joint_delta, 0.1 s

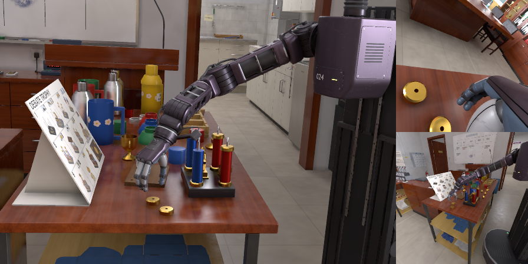R joints 62 20 -79 63 50 -45 28, 626 -45 814, -1 0 -100, 92 39 -1, 49, tips 13 8 105, 20 70 106, 5 70 105, -8 34 55, -18 33 50. Torso joints 683. Base. Camera 1051 1065 1245, -43 -87 -23, -90 43 5

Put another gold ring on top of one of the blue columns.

R489490499474498519490501t500500500r500500500l500500499 B500500500
